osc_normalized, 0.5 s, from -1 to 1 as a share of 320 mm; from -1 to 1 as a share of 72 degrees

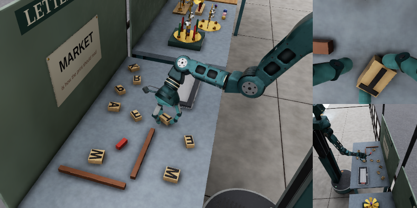R 506 78 882, 4 11 -99, -27 -96 -12, 49, tips 0 -27 150, 31 18 152, -31 18 152. Base. Camera 160 845 1674, 34 -68 -65, -88 -48 4

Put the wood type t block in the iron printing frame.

[0.036, -0.125, 0.139, -0.009, -0.019, 0.534, 0.54, 0.000, 0.000, 0.000, 0.000, 0.000, 0.000, 0.000, 0.000, 0.000, 0.000, 0.000, 0.000]
